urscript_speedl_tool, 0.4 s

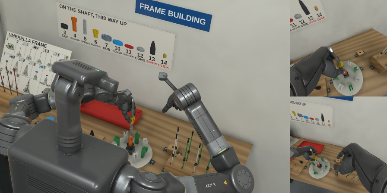R 137 866 1114, -42 87 26, 52 0 85, 11, tips 15 29 125, 16 66 126, 7 44 74, -10 40 66, -21 39 60. L 6 1035 1246, 32 93 -17, -44 -2 -90, 10, tips 15 -29 124, 15 -63 126, 7 -45 63, -10 -43 56, -22 -42 51. Base. Camera 1247, 4 59 80, 100 -6 0

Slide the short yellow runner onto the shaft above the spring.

speedl(in_tool([0.000, 0.000, 0.000, 0.00, 0.00, 0.00]), a=5) # right
rq_move(225) # right
set_thumb([0.000, 0.000, 0.000]) # right
set_index([0.000, 0.000, 0.000]) # right
set_middle([0.000, 0.000, 0.000]) # right
set_ring([0.000, 0.000, 0.000]) # right
set_little([0.000, 0.000, 0.000]) # right
speedl(in_tool([-0.017, 0.000, 0.044, 0.00, 0.00, 0.00]), a=5) # left
rq_move(255) # left
set_thumb([0.000, 0.000, 0.000]) # left
set_index([0.000, 0.000, 0.000]) # left
set_middle([0.000, 0.000, 0.000]) # left
set_ring([0.000, 0.000, 0.000]) # left
set_little([0.000, 0.000, 0.000]) # left
set_base([0.000, 0.000, 0.000])
